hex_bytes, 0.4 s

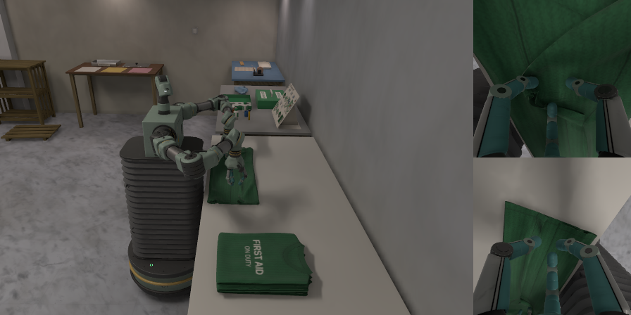R 9 865 1469, 0 100 0, -99 0 16, 23, tips 0 -29 147, 13 8 147, -13 8 147. L -32 954 1961, 0 100 0, 93 1 38, 52, tips 0 34 147, 29 -17 147, -29 -17 147. Base. Camera 983, 1 44 90, 100 -2 0

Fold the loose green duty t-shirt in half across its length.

800800800800800800D588008008008008008008008008007B57028058468057FFA39800800800800800800800800800800800800
